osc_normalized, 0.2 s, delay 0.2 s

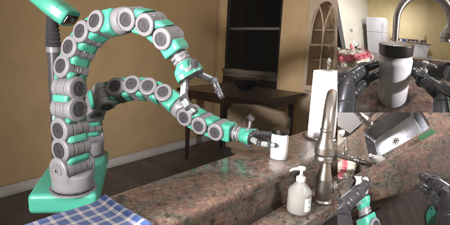R 520 -480 223, 50 -28 -82, -85 -36 -39, 90, tips 0 -54 145, 12 53 146, -12 53 147. L 806 -367 56, 74 -67 -3, -67 -74 1, 57, tips 0 39 145, 12 -35 147, -12 -35 146. Camera 305 -1628 430, 8 98 -20, 100 -8 2

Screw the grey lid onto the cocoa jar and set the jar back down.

[0.000, 0.000, 0.000, 0.000, 0.000, 0.000, -0.43, 0.000, 0.000, 0.000, 0.000, 0.000, 0.000, 0.000, 0.000, 0.000, -0.124, 0.114, 0.019, 0.000, 0.000, 0.000, -0.49, 0.000, 0.069, 0.000, 0.000, -0.067, -0.003, 0.000, -0.067, 0.001]
